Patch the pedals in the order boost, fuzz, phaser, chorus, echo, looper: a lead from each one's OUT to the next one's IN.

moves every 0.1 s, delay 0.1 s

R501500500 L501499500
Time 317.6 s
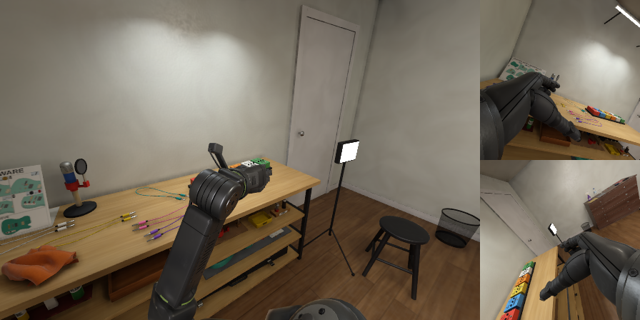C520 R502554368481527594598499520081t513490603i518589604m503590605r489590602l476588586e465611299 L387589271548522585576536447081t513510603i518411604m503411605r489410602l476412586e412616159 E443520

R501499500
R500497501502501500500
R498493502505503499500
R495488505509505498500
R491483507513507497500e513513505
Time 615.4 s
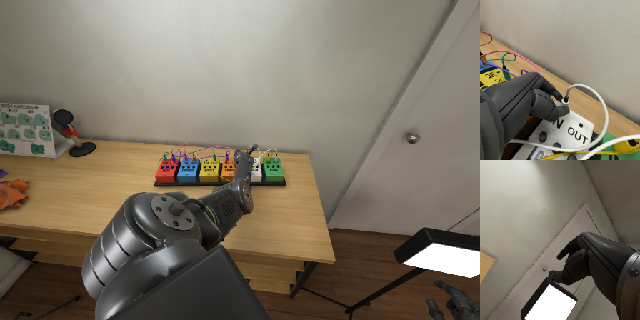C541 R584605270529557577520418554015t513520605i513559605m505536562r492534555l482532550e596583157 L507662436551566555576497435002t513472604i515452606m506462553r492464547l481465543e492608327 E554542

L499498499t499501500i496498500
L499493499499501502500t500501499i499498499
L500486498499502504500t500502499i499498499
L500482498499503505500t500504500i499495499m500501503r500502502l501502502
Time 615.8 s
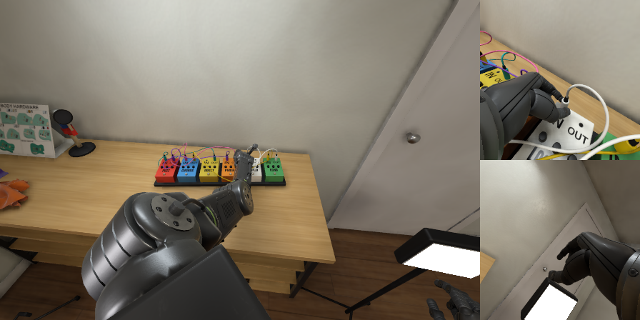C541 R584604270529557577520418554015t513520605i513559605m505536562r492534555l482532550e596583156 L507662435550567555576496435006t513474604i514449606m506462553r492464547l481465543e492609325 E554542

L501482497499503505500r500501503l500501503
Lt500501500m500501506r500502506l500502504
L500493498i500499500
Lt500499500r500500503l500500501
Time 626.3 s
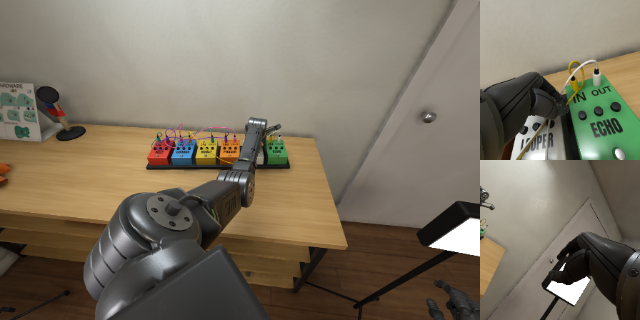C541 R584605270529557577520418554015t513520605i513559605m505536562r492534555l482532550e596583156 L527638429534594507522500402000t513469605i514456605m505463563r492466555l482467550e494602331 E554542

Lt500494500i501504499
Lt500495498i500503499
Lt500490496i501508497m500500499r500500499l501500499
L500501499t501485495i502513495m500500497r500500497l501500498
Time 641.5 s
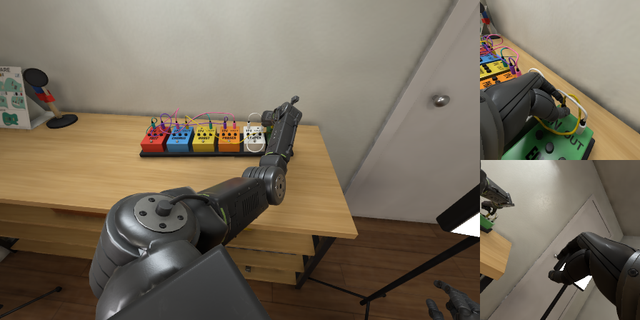C541 R584605270529557577520418554015t513520605i513559605m505536562r492534555l482532550e596583156 L535610435535571561587500450003t513473605i514452606m506463562r492466555l482467550e512593327 E554542

L500507500t501483494i503514494r500500497l501500498
L500508500t500488496i502510496m500500497l501500498
L500509501i501508497m500500497r500500498
L500509501t499490497i500509497r500500498l500500498
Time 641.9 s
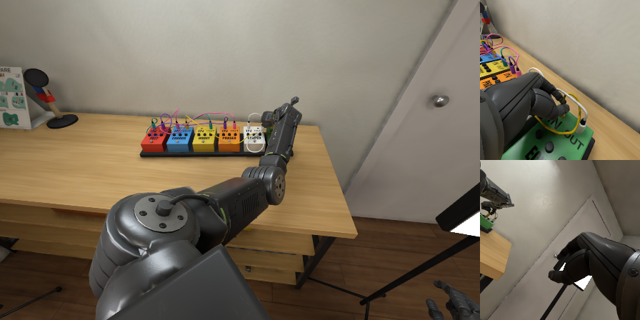C541 R584605270529557577520418554015t513520605i513559605m505536562r492534555l482532550e596583157 L535611435535570562587500450000t515468604i515455604m506463559r492466552l483467548e512594327 E554542

L500508501t499489496i501510496m500500497r500500498l500500498
Lt499487495i501511495r500500498
hold
Li502512495m500500498r500499498l500499498
hold
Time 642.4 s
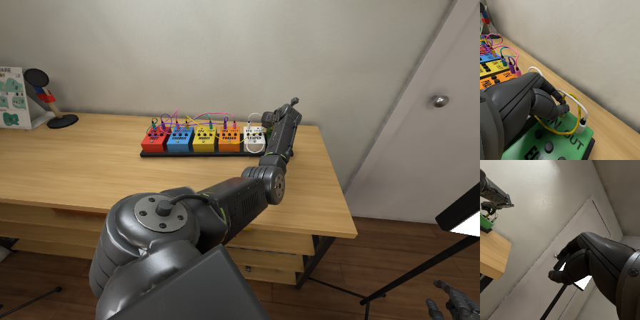C541 R584605271529557577520418554015t513520605i513559605m505536562r492534555l482532550e596583157 L535611436535570562587501450000t515468604i514455604m506463555r492467550l483467545e512593328 E554542

hold
Lm500499498r499499499l500499499
hold
L499506501t499491497i499510496m500499500
L499504501t498502500i498500499m500501504r500500502l501501502
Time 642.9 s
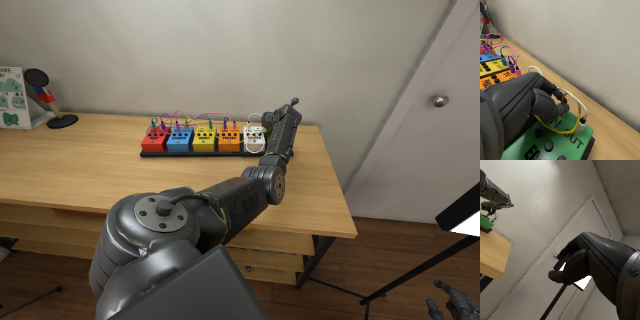C541 R584605271529557577520418554015t513520605i513559605m505536562r492534555l482532550e596583157 L535611436535570562587501450000t515467603i517455605m506462553r491465548l482466543e512593328 E554542

L499501501t497515501i497486501m500500506r500501503l500501505
L499499500t497519501i497479501m500501508r500501507l500501504
L498495497t497520501i497477501m500501506
L495488493t499511500i497483499l500500501
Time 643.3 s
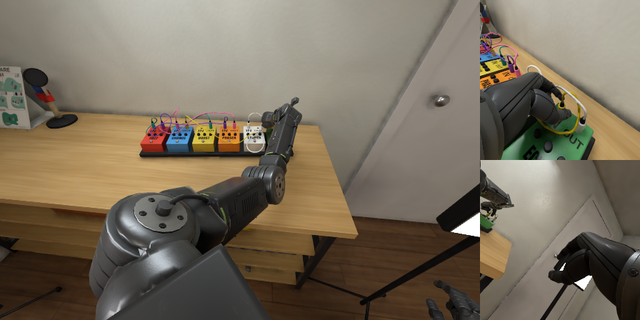C541 R584605270529557577520418554015t513520605i513559605m505536562r492534555l482532550e596583156 L535611435535571561587500450021t513484605i514437606m506463561r492466554l482467547e512593326 E554542

L491480485t500504500i497489498l500500501
L487473478r500500501
L484466472t500499500i499498499l500500501
L480462467i500502500l500500501
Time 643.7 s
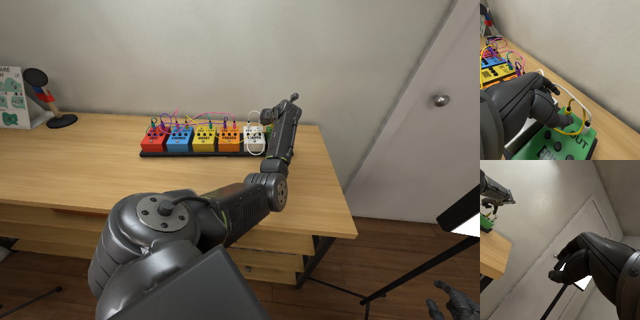C541 R584605270529557577520418554015t513520605i513559605m505536562r492534555l482532550e596583156 L532605430535571561587500450030t512488605i511427604m506464562r492466555l482467548e513596324 E554542

L478460463i501504501
L476460461i501504501l501500501
L476460460i501504501e519502479
L476461461i501503501e520498480
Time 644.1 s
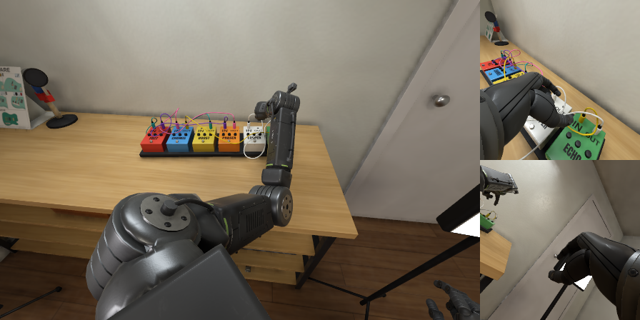C541 R584605270529557577520418554015t513520605i513559605m505536562r492534555l482532550e596583156 L525592419535571561587500450027t512487604i512432605m506464562r492466556l482467549e516601317 E554542

L478464463e519495484
L480468468e516493487
L484476476i500501500e514492490
L490485485e511493493
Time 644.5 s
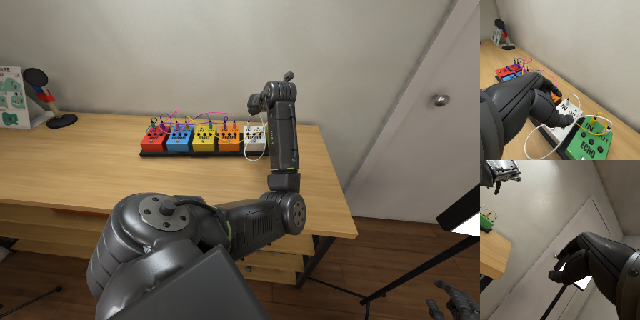C541 R584605270529557577520418554015t513520605i513559605m505536562r492534555l482532550e596583156 L518580407535571561587500450026t512487605i513434606m506464562r492466556l482467550e521600311 E554542

hold
hold
hold
hold
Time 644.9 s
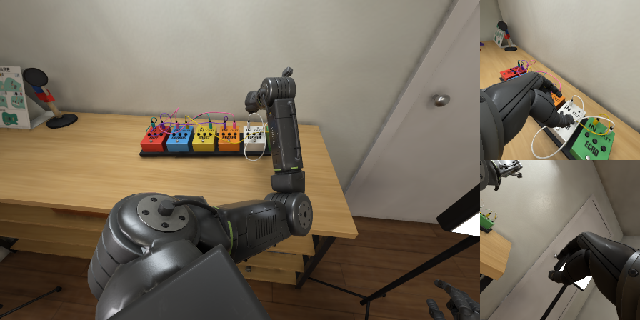C541 R584604270529557577520418554015t513520605i513559605m505536562r492534555l482532550e596583156 L517578405535571561587500450026t512487605i512434606m506464562r492466556l482467550e524598310 E554542

hold
hold
hold
hold
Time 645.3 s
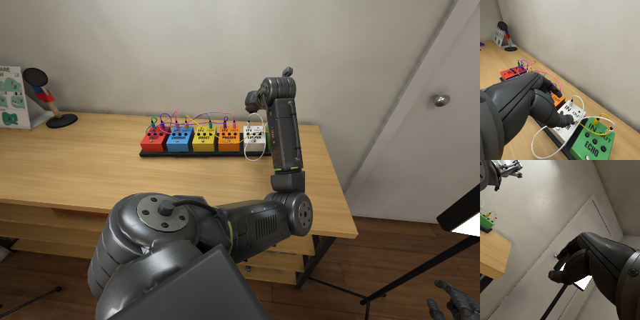C541 R584604270529557577520418554015t513520605i513559605m505536562r492534555l482532550e596583156 L517578405535571561587500450026t512487605i512434606m506464562r492466556l482467550e524598310 E554542

hold
hold
hold
hold
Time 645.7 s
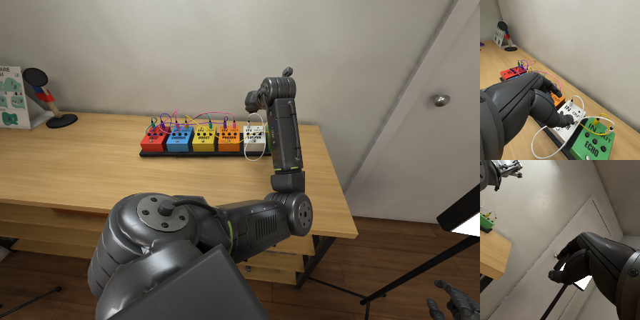C541 R584604270529557577520418554015t513520605i513559605m505536562r492534555l482532550e596583156 L517578405535571561587500450026t512487605i512434606m506464562r492466556l482467550e524598310 E554542

done
